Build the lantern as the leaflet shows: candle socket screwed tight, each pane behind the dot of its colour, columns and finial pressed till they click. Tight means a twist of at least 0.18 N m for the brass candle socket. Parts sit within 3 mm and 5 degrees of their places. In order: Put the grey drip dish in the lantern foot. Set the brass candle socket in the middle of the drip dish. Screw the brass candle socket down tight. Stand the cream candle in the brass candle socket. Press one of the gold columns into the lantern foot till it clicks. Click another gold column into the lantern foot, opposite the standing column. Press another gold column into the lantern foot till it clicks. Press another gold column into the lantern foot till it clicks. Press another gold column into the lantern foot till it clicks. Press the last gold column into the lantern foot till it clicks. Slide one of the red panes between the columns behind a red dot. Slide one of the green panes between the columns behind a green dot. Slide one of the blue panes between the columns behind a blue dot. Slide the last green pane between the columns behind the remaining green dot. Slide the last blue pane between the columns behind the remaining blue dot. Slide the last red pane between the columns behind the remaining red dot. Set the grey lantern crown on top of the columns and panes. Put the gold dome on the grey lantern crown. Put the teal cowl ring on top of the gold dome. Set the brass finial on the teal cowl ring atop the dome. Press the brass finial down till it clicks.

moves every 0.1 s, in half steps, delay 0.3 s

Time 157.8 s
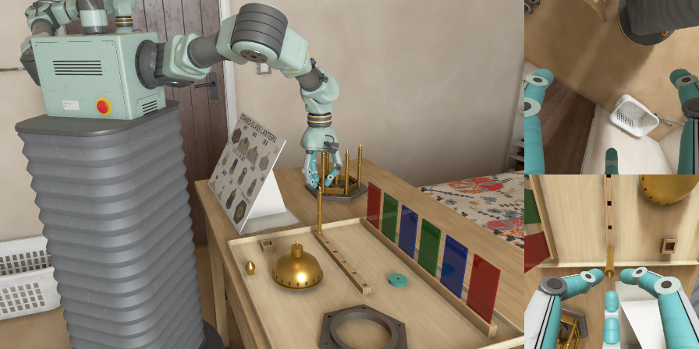C521 R540603503500600500403500526025t500480647i517510646m482510646e505507454 L382541643500600500490500401142t500582647i571459647m429459647e313494637

R497528499e509520503
R497514499e504514501
hold
hold
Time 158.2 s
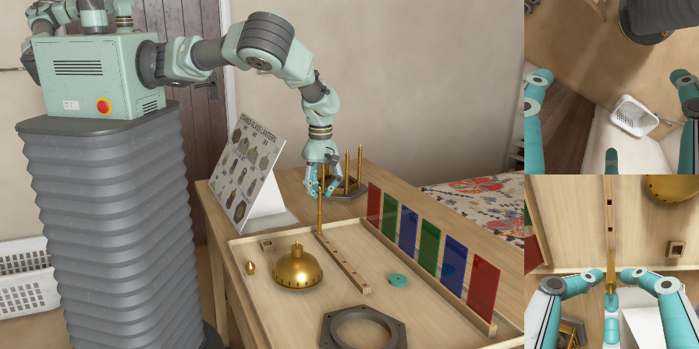C521 R540610503500600500403500526025t500480647i517510646m482510646e507511455 L382541643500600500490500401142t500582647i571459647m429459647e313494637

Rt500505500i497498500m503498500
Ri496498500m504498500
Rt500506500i496498500m504498500
Rt500506500i496498500m504498500
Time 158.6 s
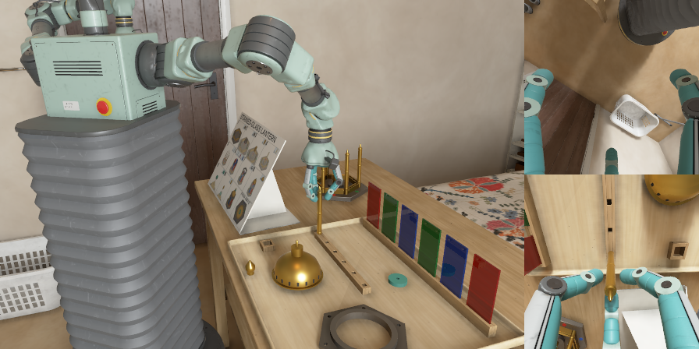C521 R540612503500600500403500526023t500481647i517510646m483510646e508512455 L382541643500600500490500401142t500582647i571459647m429459647e313494637

Rt500505500i496498500m504498500
Rt500506500i496497500m504498500
Rt500501500i498499500m500499500
Rt500508495i490494494m510494494
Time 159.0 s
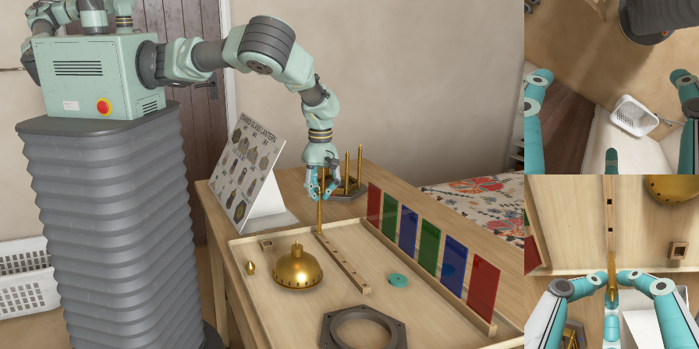C521 R540612503500600500403500526012t500488647i513508647m487508647e508512455 L382541643500600500490500401142t500582647i571459647m429459647e313494637

Rt500516490i481489486m520488486
Rt500518489i478487484m523487484
Rt500514492i483490488m519490488
Ri483490489
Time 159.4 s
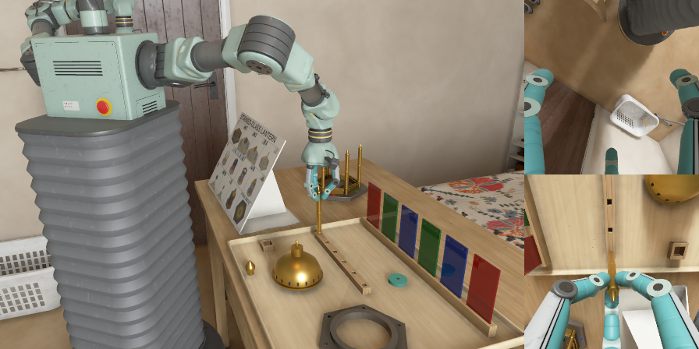C521 R540612503500600500403500526008t500490646i511506646m488507646e508512455 L382541643500600500490500401142t500582647i571459647m429459647e313494637

hold
hold
R497478499
R499462504
R503446529
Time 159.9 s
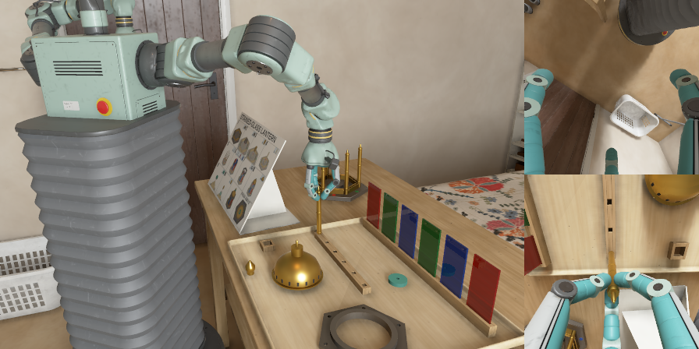C521 R540612503500600500403500526007t500491646i510506646m489507646e508512455 L382541643500600500490500401142t500582647i571459647m429459647e313494637

R506444559
R510448593
R513454613t500515491i480490487m521488486
R514460625t500517490i478488485m523487484e569520566
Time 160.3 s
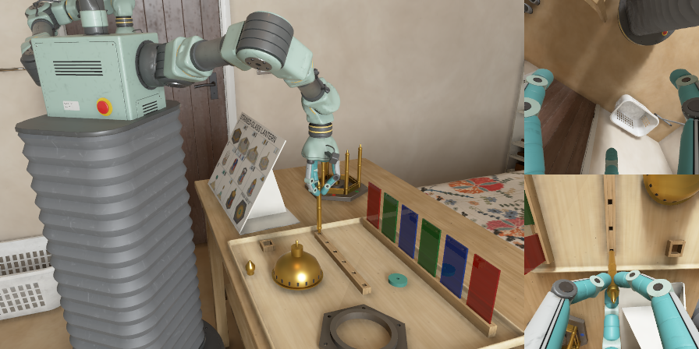C521 R541606505500600500403500526007t500491646i510506646m489507646e508509456 L382541643500600500490500401142t500582647i571459647m429459647e313494637

R515462627t500519488i476487482m525486481e572532576
R517464627
R521462626
R524462624m525486482
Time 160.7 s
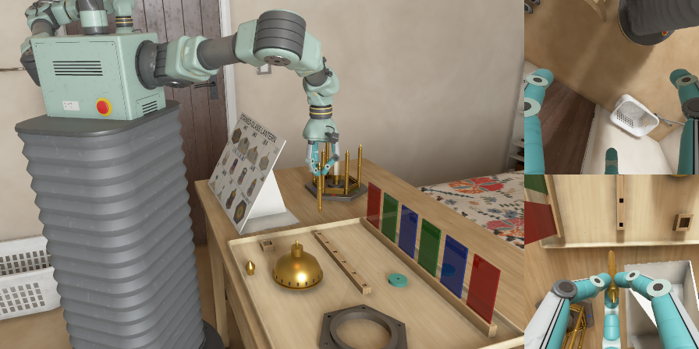C521 R543599524500600500403500526007t500491646i510506646m489506646e519512466 L382541644500600500490500401142t500582647i571459647m429459647e313494637

R529462625
R534464623
R541464623
R546464620
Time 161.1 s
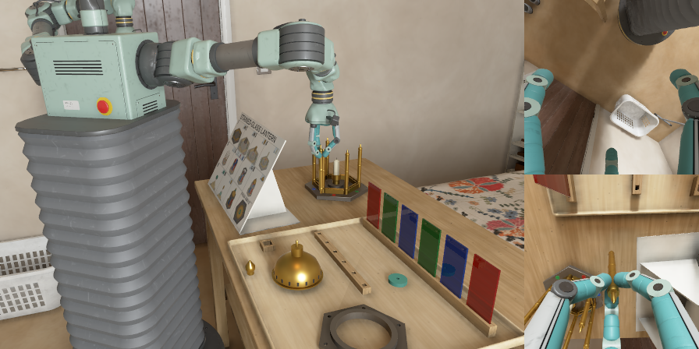C521 R547593545500600500403500526006t500491646i510506646m489506646e530517481 L382541643500600500490500401142t500582647i571459647m429459647e313494637

R551462616
R554462613
R560462611
R564464610
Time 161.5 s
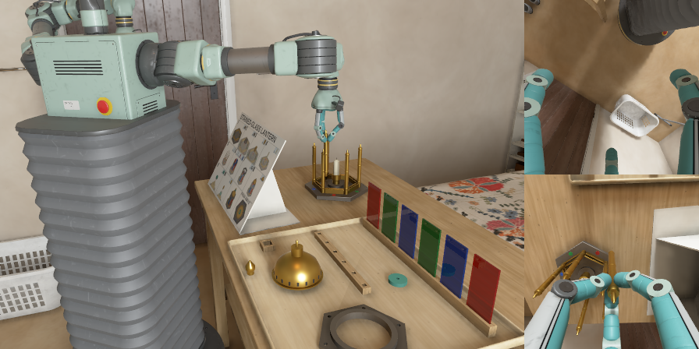C521 R554588563500600500403500526006t500491646i510506646m489506646e536523495 L382541643500600500490500401142t500582647i571459647m429459647e313494637

R568466609e508512644
R568476609e497504652
R569490606e488494657
R558526593
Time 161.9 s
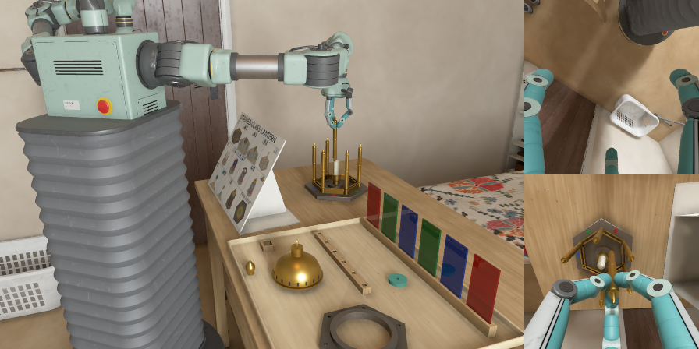C521 R564583582499600500403499526006t500491646i510506646m489506646e540531516 L382541643500600500490500401142t500582647i571459647m429459647e313494637

R547564571
R528596542
R514610517
R503598501
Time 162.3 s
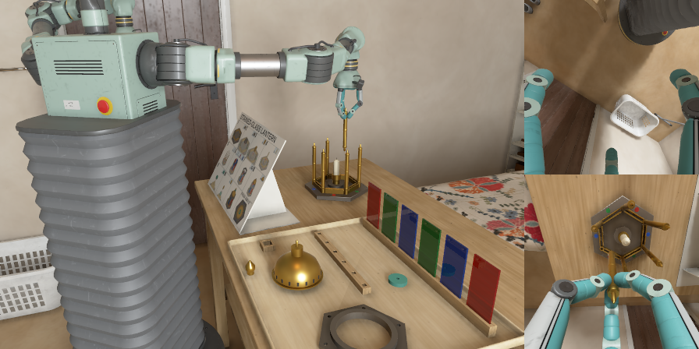C521 R575581600499600500403499526006t500491646i510506646m489506646e539531540 L382541643500600500490500401142t500582647i571459647m429459647e313494637

R499574496i476487482m526487482
R497540497
hold
hold
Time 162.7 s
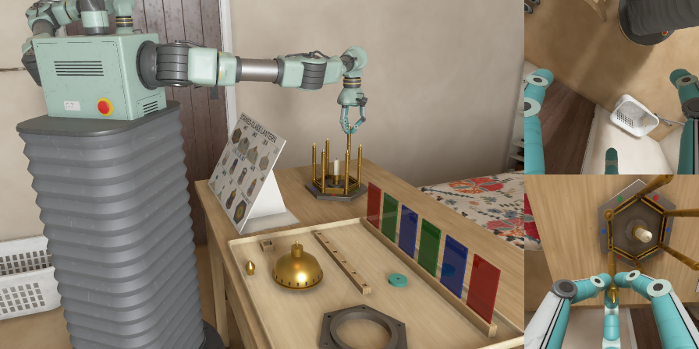C521 R579600606499600499403499526006t500491646i510506646m489506646e536540549 L382541643500600500490500401142t500582647i571459647m429459647e313494637

hold
hold
hold
hold
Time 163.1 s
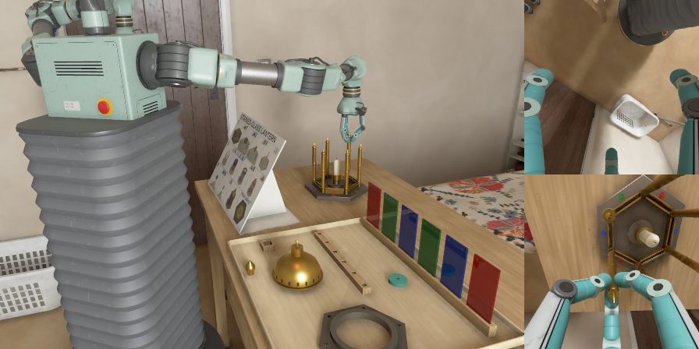C521 R579604606500600500403500526006t500491646i510506646m489507646e536541549 L382541643500600500490500401142t500582647i571459647m429459647e313494636

R499502498501500502500
R501506497
R501510497503500503500
R499510498
hold
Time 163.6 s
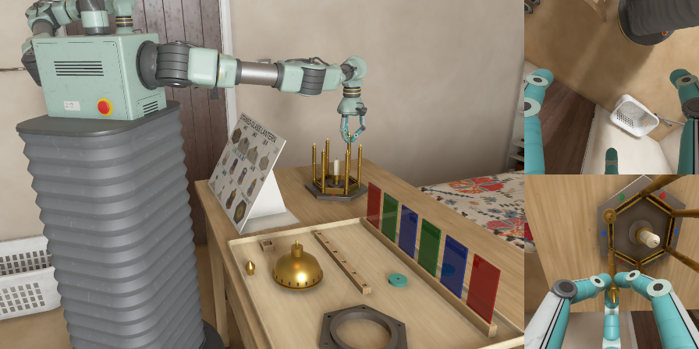C521 R580604605499600500403499526006t500491646i510506646m489507646e536541550 L382541643500600500490500401142t500582647i571459647m429459647e313494637

hold
hold
hold
hold
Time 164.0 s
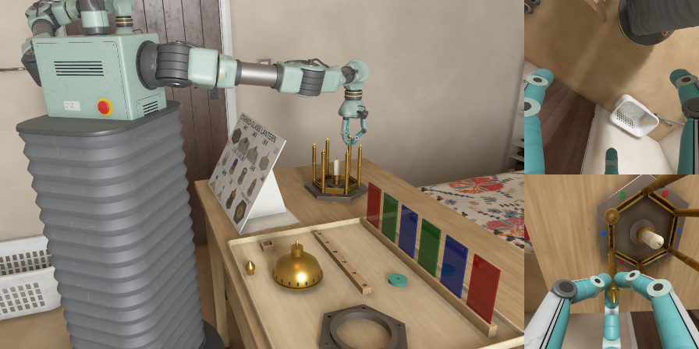C521 R580606606498600501404498526006t500491646i510506646m489507646e535542551 L382541643500600500490500401142t500582647i571459647m429459647e313494637

hold
Rt499518489i475488482m526487481
R495494497
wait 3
R495500497500498500500
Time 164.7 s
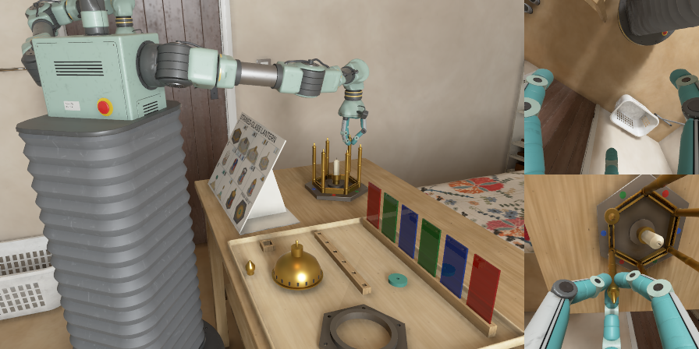C521 R580606606498600501403498526006t500491646i510506646m489507646e535542551 L382541643500600500490500401142t500582647i571459647m429459647e313494637

R495504497
R495510497
R495512497
R495512497
R495512497
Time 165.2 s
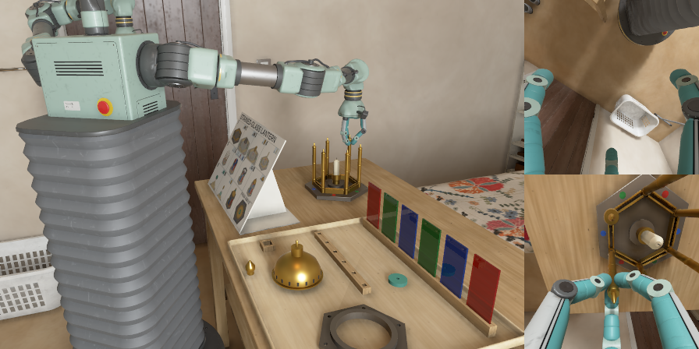C521 R580607605498600501403498525006t500491646i510506646m489507646e535543550 L382541643500600500490500401142t500582647i571459647m429459647e313494637

R497510497
R497508497
R495506497
hold
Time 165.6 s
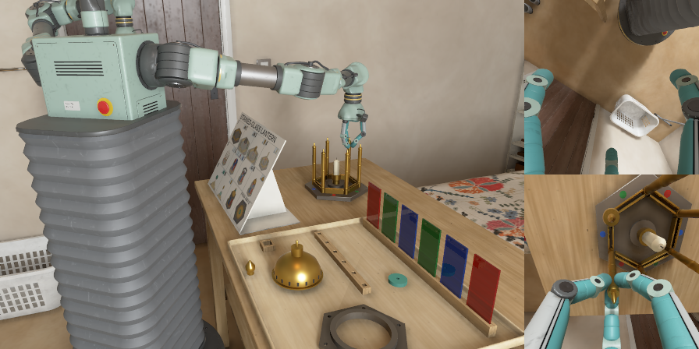C521 R580609605498600501403498525006t500491646i510506646m489507646e535544551 L382541643500600500490500401142t500582647i571459647m429459647e313494637

R495502497
R495498497t499518489m527488481
R495496497
R495494497
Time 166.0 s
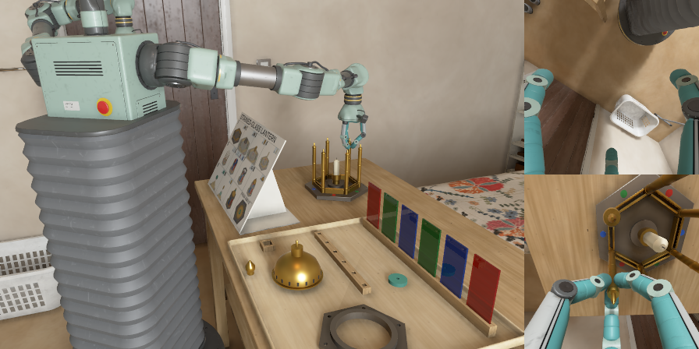C521 R580610606498600501403498525006t500491646i510506645m489506646e535544551 L382541643500600500490500401142t500582647i571459647m429459647e313494637

hold
R495494497
hold
hold
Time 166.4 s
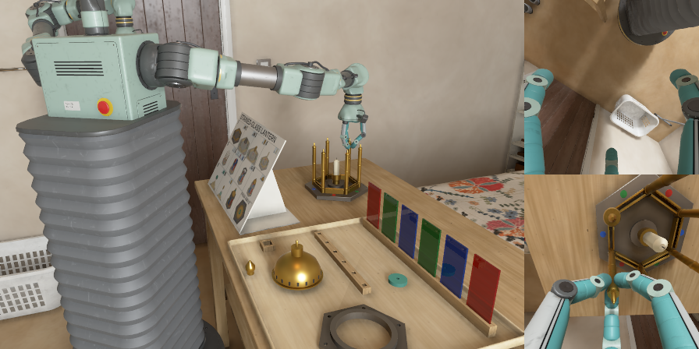C521 R580609606498600501403498525006t500491646i510506645m489507646e535544551 L382541643500600500490500401142t500582647i571459647m429459647e313494637

Rt500509495i487493492m515494492
R495496497t500501500i499500500m501500500
Rt500499500i501501500m499501500
Rt500498500i502501500m498501500
Rt500497499i503502499m498502499
Rt500492500i506503500m495503500
Rt500491500i505502501m495503500
Rt500494501m498501501
R497486497
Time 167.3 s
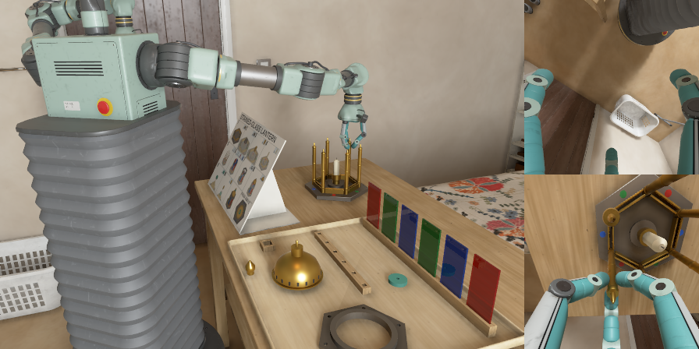C521 R580609605498600501403498525013t500488646i512508646m486508646e535544551 L382541643500600500490500401142t500582647i571459647m429459647e313494636

R497468497i501501500
R497448497
R497436497
R495432478500498500500
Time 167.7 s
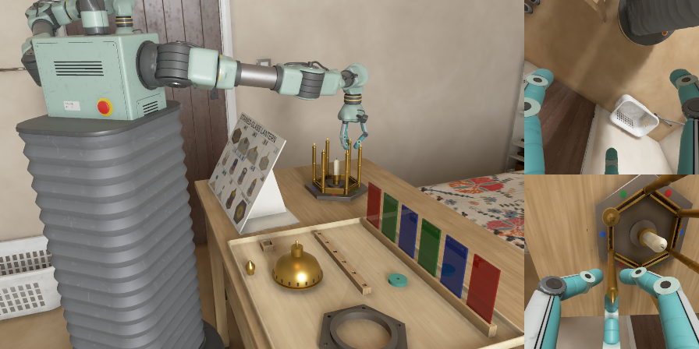C521 R580609605498600501403498525024t500480647i517510646m482510647e535543550 L382541643500600500490500401142t500582647i571459647m429459647e313494637

R496434447500492500500
R495448409500486500500t500499500i501500500m499501500
R494472380500480500500
R492494362500478500500
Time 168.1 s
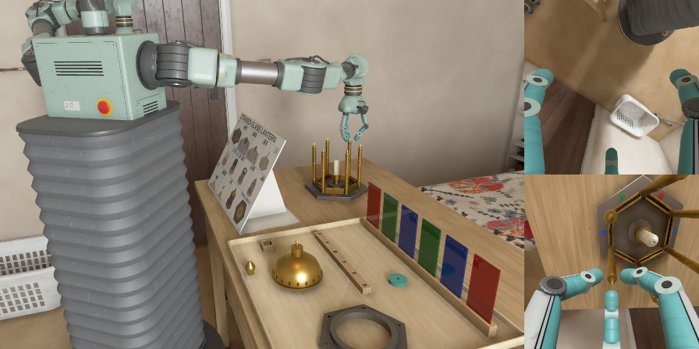C521 R580601605498600501403498525025t500480647i518510646m483510647e536540549 L382541643500600500490500401142t500582647i571459647m429459647e313494637

R492506356500476500500
R492506356500476500500
R493508358500476500500
R493506358500476500500
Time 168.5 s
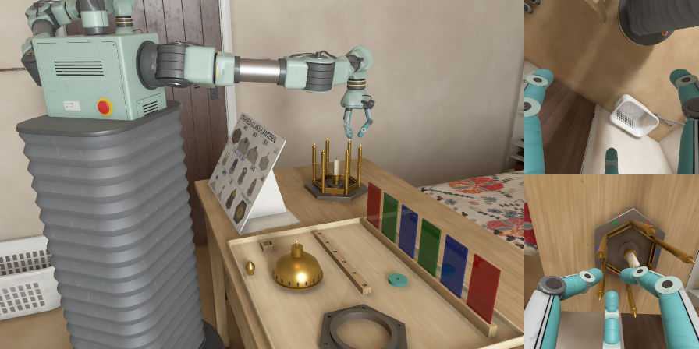C521 R579595588499600501401499516026t500479647i518510646m482511647e540536529 L382541643500600500490500401142t500582647i571459647m429459647e313494637

R494508355500476500500
R494508355500476500500
R494508355500478500500
R494508355499478498500
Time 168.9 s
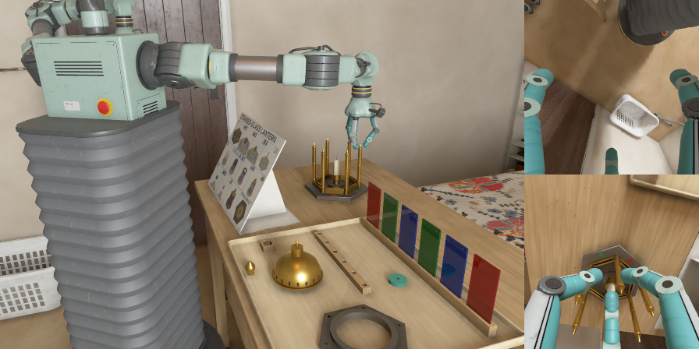C521 R579597561499600501400499500027t500479647i518510646m482511647e538527501 L382541643500600500490500401142t500582647i571459647m429459647e313494637

R494508355499478498500
R493508358499476498500
R494510359498476501500
R495514378498480501500
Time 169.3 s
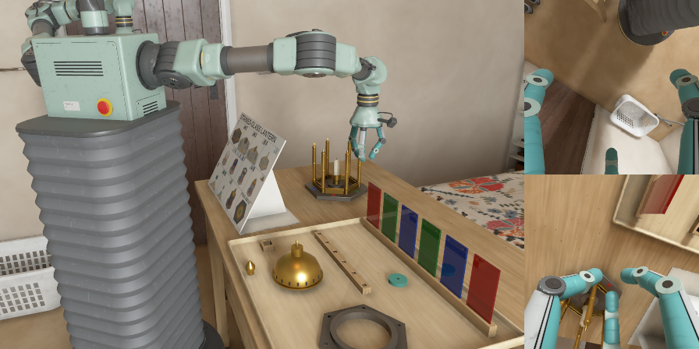C521 R578599537500600500401500487027t500479647i518510646m482511647e532517486 L382541643500600500490500401142t500582647i571459647m429459647e313494637

R496520407500486500500
R497520444500490500500
R497514471
hold
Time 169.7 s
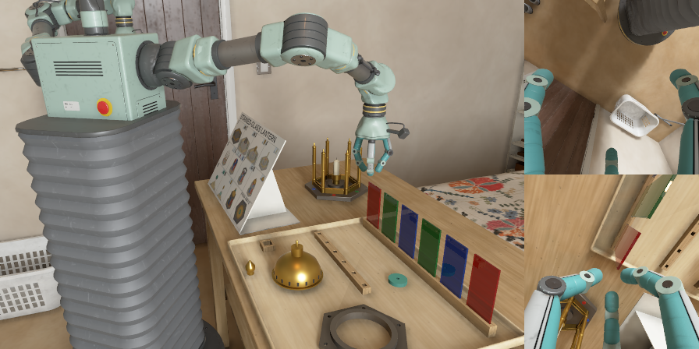C521 R578601517500600500403500475027t500479647i518510646m482511647e527511478 L382541643500600500490500401142t500582647i571459647m429459647e313494637

hold
hold
hold
R497510499499502498500
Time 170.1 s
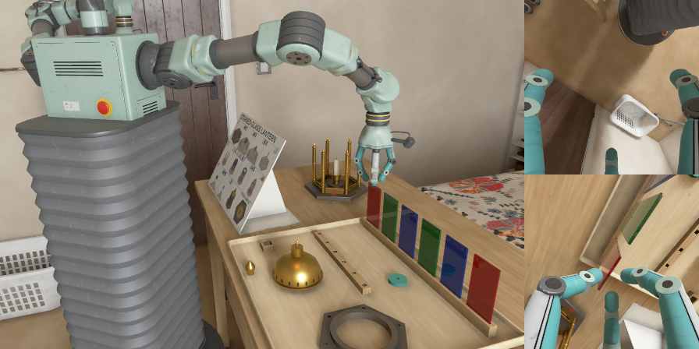C521 R578604510500600500404500471027t500479647i518510646m482511647e526511476 L382541643500600500490500401142t500582647i571459647m429459647e313494637

R498524501501502497500
R498538501
R498540501
R497534499
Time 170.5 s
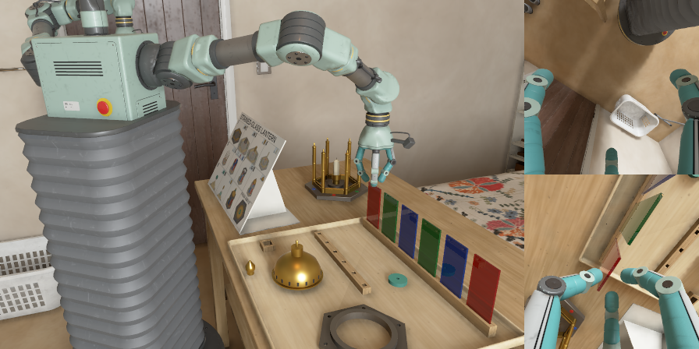C521 R577606510500600499404500471027t500479647i518510646m482511647e526511477 L382541643500600500490500401142t500582647i571459647m429459647e313494637

R497524499
hold
hold
hold
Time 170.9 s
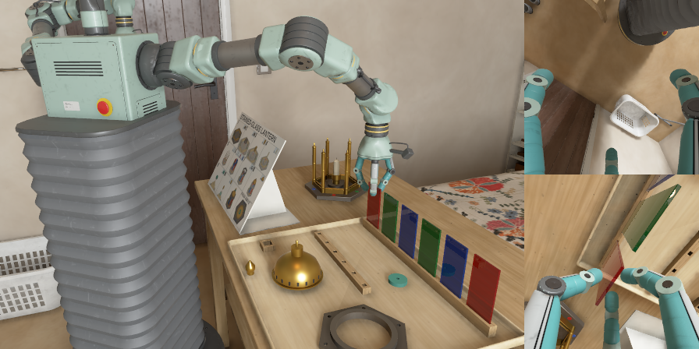C521 R578612511500600500404500472027t500479647i518510646m482511647e528514478 L382541643500600500490500401142t500582647i571459647m429459647e313494637

Rt500505500i497498500m504497500
Rt500506500i496498500m505497500
Rt500506500i496498500m505497500
Rt500506500i496498500m505497500
Rt500506500i496498500m505497500
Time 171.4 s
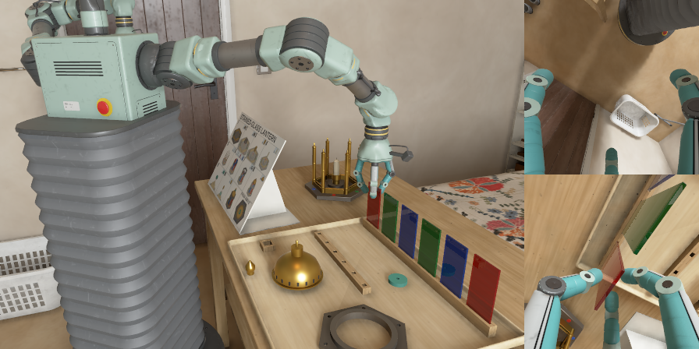C521 R578613510501600500404501472023t500481647i517510646m483510647e528514479 L382541643500600500490500401142t500582647i571459647m429459647e313494637

Rt500506500i496498500m505497500
Rt500506499i496498500m506497499
Rt500500499i495497500m501499499
R497498499
